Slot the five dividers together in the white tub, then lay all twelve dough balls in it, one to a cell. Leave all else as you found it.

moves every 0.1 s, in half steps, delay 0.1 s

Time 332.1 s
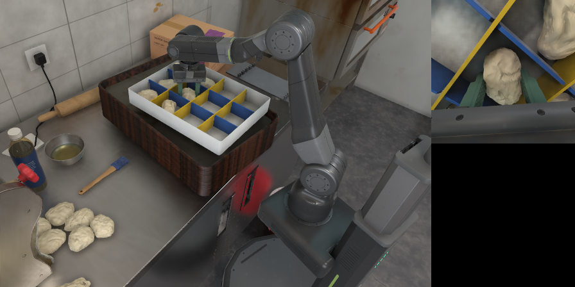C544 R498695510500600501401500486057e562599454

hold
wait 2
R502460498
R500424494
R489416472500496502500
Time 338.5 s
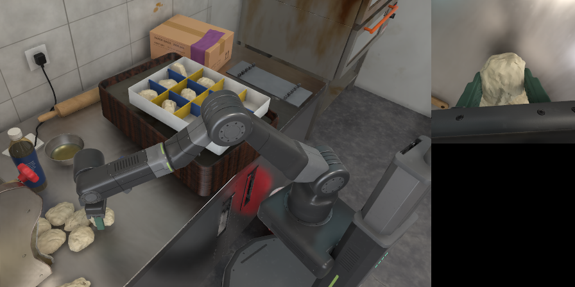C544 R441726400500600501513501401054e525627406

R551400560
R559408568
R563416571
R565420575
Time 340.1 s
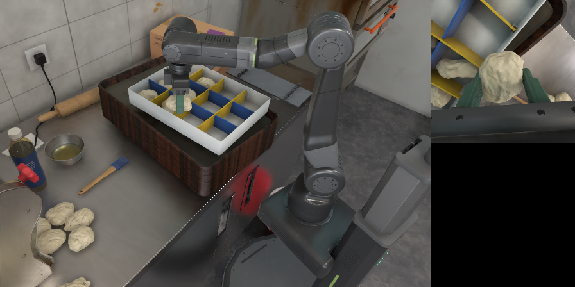C544 R495667465499600500514500401053e580589434

R580486597
R580494599
R580502599
R578508599
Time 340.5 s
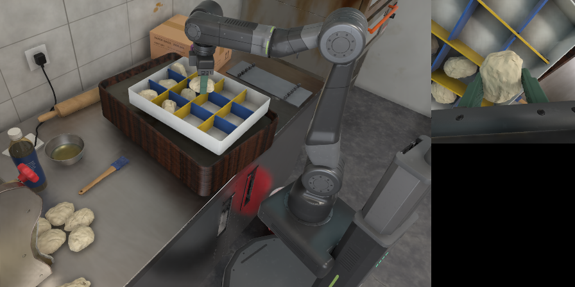C544 R512663486500600500514500401051e588588437

R578516599
R576522595
R563528579
R549528560
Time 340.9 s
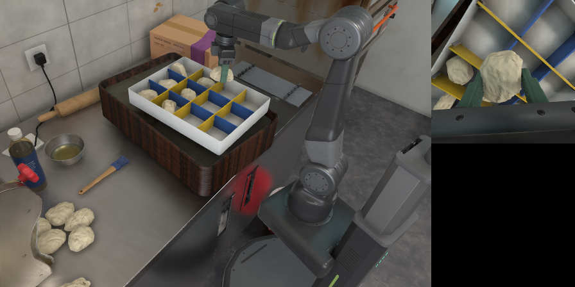C544 R528667507500600500514500401050e590588441

R527518533
R509506512
hold
hold
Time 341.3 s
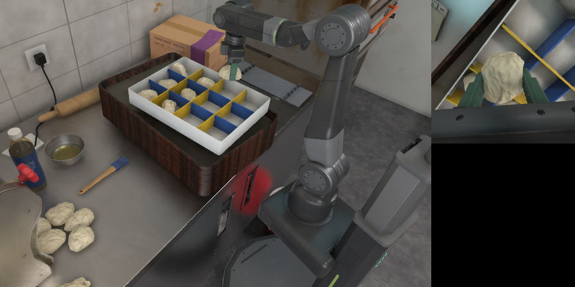C544 R535671515500600500514500401050e589588444

hold
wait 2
R502500498500500500497
R502500498500500500496
R500498498500500500509
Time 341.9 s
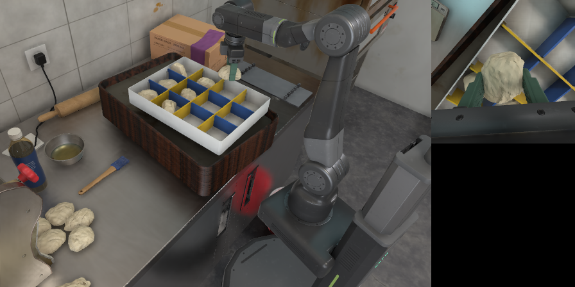C544 R534671515500600501514500401050e589588444

hold
R502498498500500500497
hold
hold
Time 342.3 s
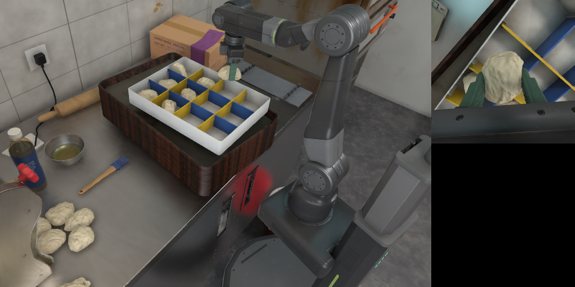C544 R534671515500600500514500401050e589588444

R500498500
hold
hold
hold
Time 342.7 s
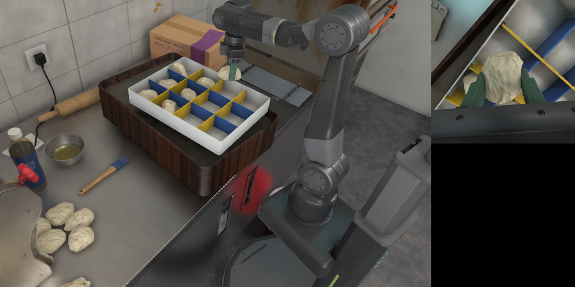C544 R534671515500600500514500401046e589588444

R500526500
R500554500
R500566500
R500564500
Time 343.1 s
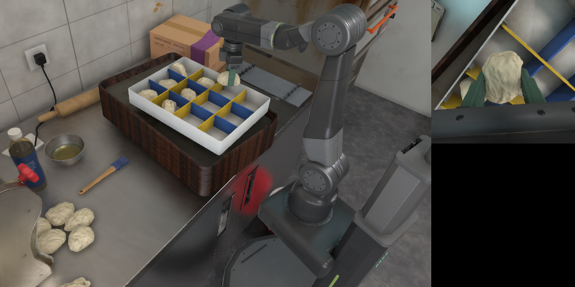C544 R534678515500600500514500401045e588589446

R500564500
R502560500
R502546498
R502534498500500502513
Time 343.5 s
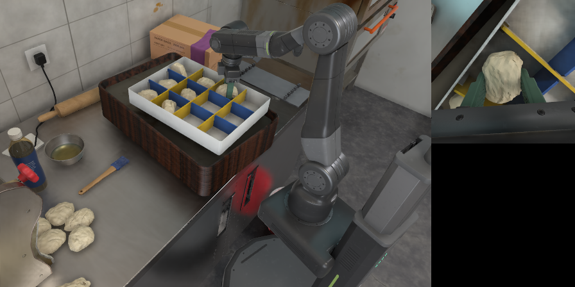C544 R534692515501600500514500401045e584590449

R502516498
hold
R500498498
hold
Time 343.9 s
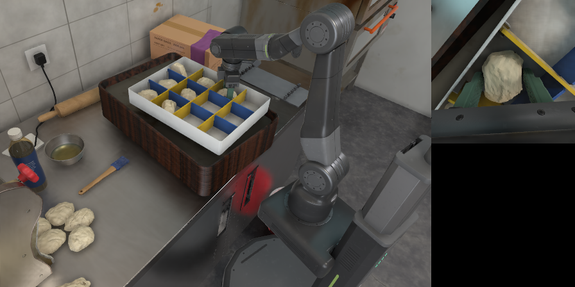C544 R534695515500600500514500401058e582591450

hold
hold
R502462500
R500426496
R485418477
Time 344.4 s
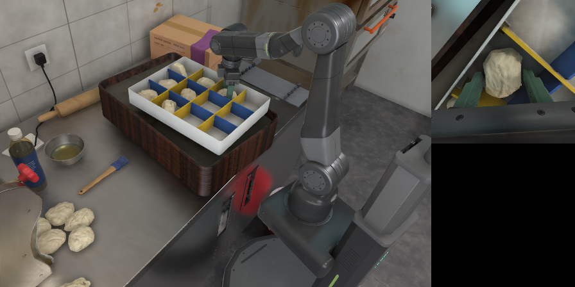C544 R534690516500600500514500401058e583590450

R466434453500500500504
R443454428500502500500
R428472409500504502508
R422484399500506504500
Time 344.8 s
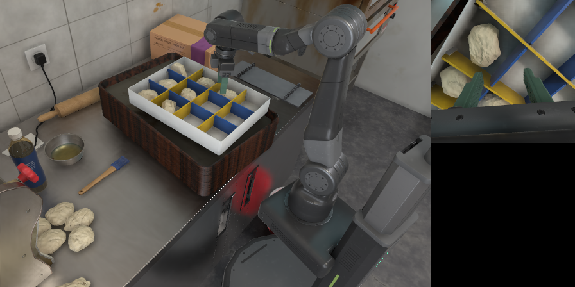C544 R525678504500600501513501401058e587588443

R420490399498508504510
R420494399498510504500
R418500399498510504503
R420504399498512506500
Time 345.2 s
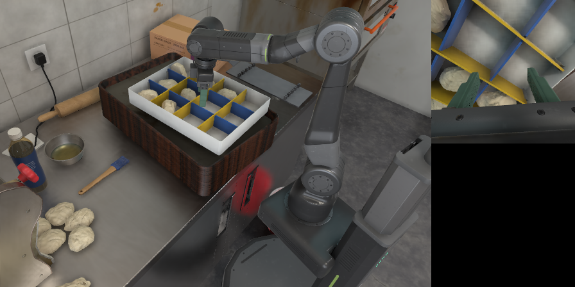C544 R508675483497600501507501400072e586588437

R420508399498514506504
R420512401498514506500
R418518401498514506503
R420524401498514506500
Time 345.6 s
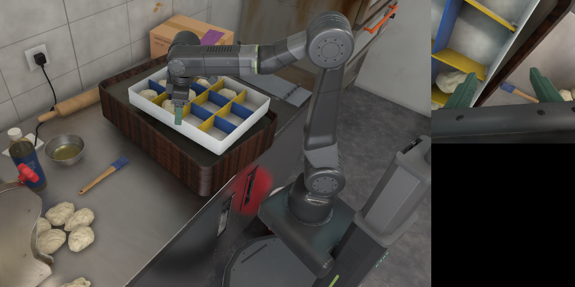C544 R493677464495600501498501400076e579589433

R420526401500514506503
R420530403500514506500
R422536405498514506500
R424540407498514506500
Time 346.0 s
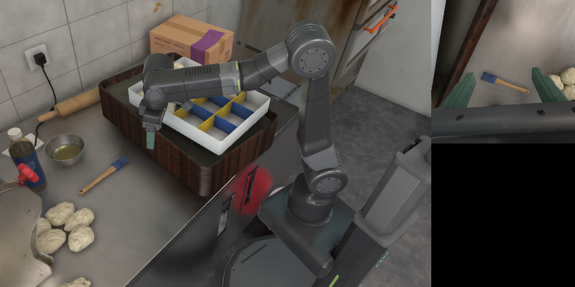C544 R476682443491600502488501401082e567593428

R424542407500516506500
R424544409500516506500
R424548409500514506503
R426552411500512506500
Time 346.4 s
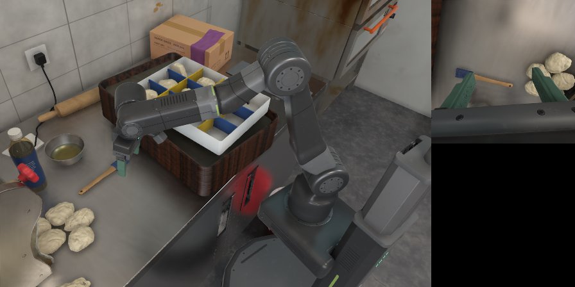C544 R460691423488599504477501403082e553600419

R426554411500512506500
R426558413500512506500
R428562417500510504500
R435566423500508504500
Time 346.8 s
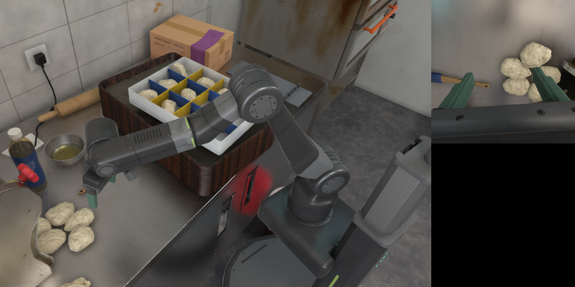C544 R442704401486599506467501406085e539612409

R441566432500508504500
R456564454500506504500
R469558473500504502500
R485534489
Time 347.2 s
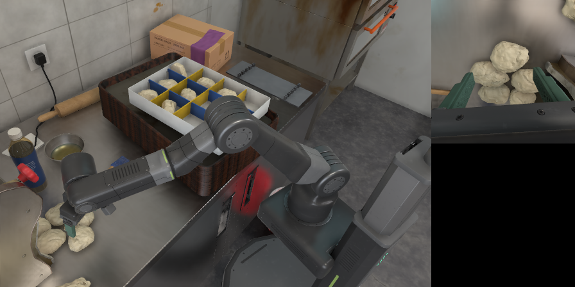C544 R431718388484598508462501407085e527627399

R496512496
hold
hold
hold
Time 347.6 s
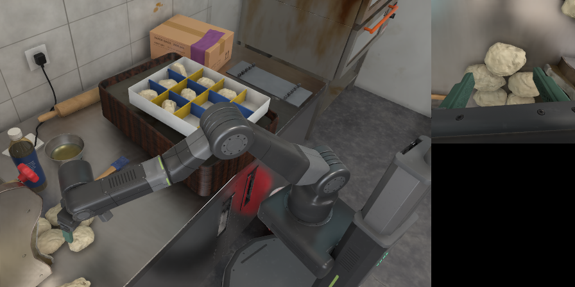C544 R430721387484598507462501408085e524631398

hold
R502498504
hold
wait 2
R496526498500500500508
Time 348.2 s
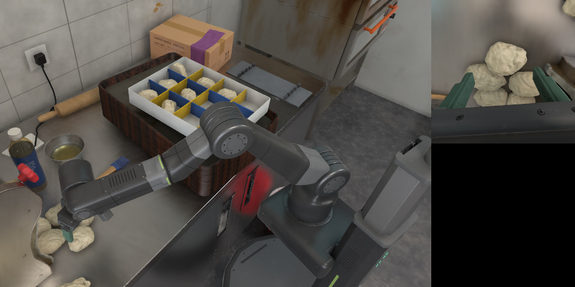C544 R430721388484598507462501408085e525631398

R492554498
R490566500
R490558502
R494548504
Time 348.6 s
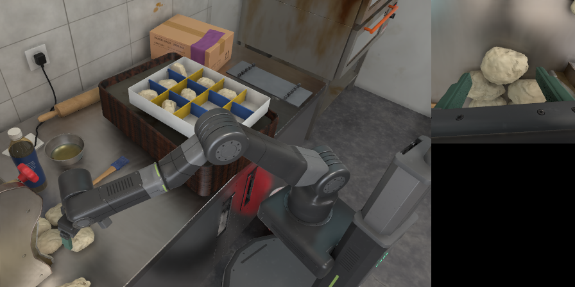C544 R428730387484598507462501408093e521636397

R494538504
R498522504
R500508502
hold
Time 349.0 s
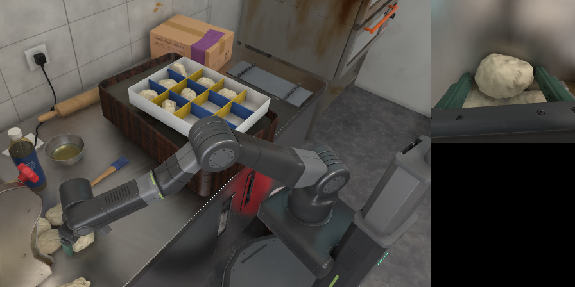C544 R427738388484598508462501408093e518641396

R500502500498500502460
hold
hold
hold
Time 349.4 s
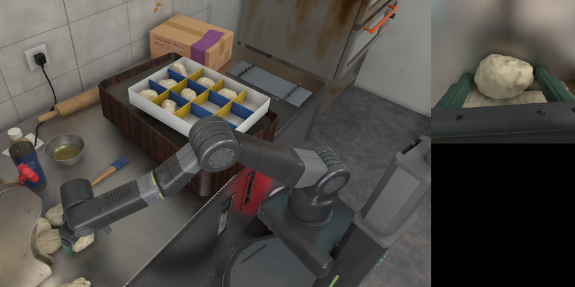C544 R426739388484598508461501408093e518640396

hold
hold
hold
hold
hold
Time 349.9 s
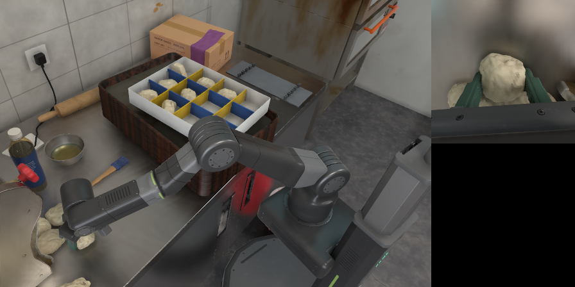C544 R426739388484598507461500408055e518640397

hold
R502476500
R504452502
R508426506500498500500
R517414513
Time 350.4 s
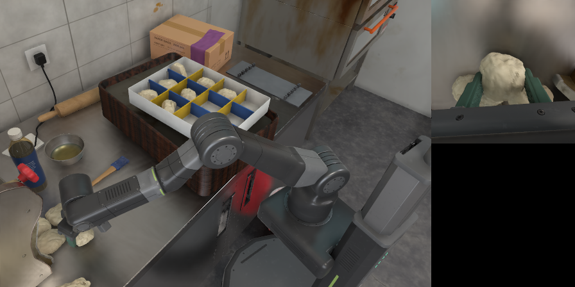C544 R427733388484598507462500408055e520638397

R536410537500494500500
R559416558500490498500
R571420571500486498500
R573426575500486498500
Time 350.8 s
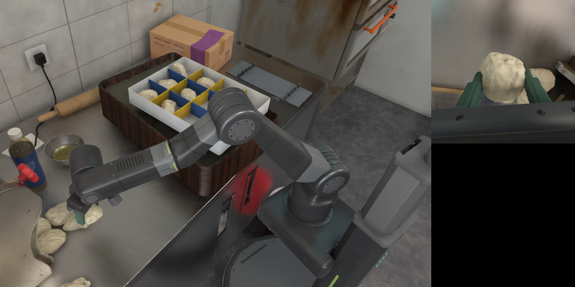C544 R435715397484598506467500406054e528624403

R575428577500484498500
R575430577500484498500
R575428575500482498500
R573428577500482498500
